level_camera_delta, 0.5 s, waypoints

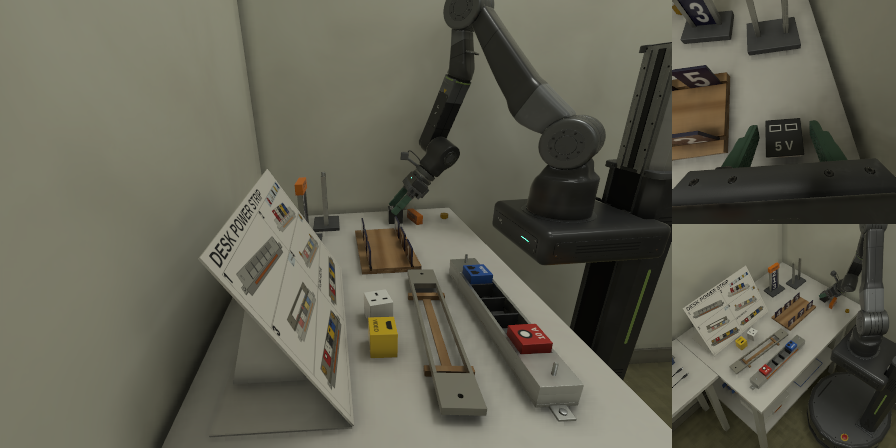R 172 366 1037, -66 75 3, 5 -1 100, 64. Base. Camera 418, -2 37 93, 100 6 0

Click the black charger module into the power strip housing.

R501503499500500500466 B500500500
